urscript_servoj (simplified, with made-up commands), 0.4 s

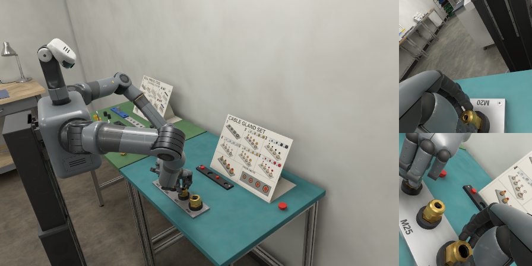R joints 78 58 -126 117 -7 -31 106, 446 -74 60, 0 0 -100, 79 62 0, 30, tips 16 22 123, 26 69 125, 6 69 124, -14 43 57. L joints 78 51 -119 88 -33 46 60, 410 93 58, 0 -1 -100, 64 76 -1, 18, tips 16 -29 123, 25 -64 124, 6 -63 125, -14 -42 57. Torso joints 804. Base. Camera 68 -1247 959, 34 82 -45, 90 -42 -9
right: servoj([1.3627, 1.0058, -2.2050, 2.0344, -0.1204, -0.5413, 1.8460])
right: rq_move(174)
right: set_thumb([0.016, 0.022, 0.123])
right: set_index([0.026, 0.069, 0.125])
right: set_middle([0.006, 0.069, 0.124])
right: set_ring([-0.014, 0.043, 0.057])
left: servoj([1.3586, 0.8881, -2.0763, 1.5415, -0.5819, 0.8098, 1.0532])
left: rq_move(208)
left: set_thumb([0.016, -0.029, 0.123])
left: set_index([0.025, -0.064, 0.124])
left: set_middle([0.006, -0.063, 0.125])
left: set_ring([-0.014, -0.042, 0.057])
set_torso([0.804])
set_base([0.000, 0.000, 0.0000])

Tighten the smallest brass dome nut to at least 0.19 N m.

right: servoj([1.3644, 1.0148, -2.2067, 2.0194, -0.1496, -0.4773, 1.8132])
right: rq_move(168)
right: set_thumb([0.016, 0.021, 0.123])
right: set_index([0.026, 0.070, 0.125])
right: set_middle([0.006, 0.070, 0.124])
right: set_ring([-0.013, 0.042, 0.057])
left: servoj([1.3562, 0.9100, -2.0755, 1.5678, -0.5761, 0.7725, 1.0868])
left: rq_move(200)
left: set_thumb([0.016, -0.028, 0.123])
left: set_index([0.025, -0.065, 0.125])
left: set_middle([0.006, -0.065, 0.125])
left: set_ring([-0.013, -0.042, 0.057])
set_base([0.000, 0.000, -0.0001])
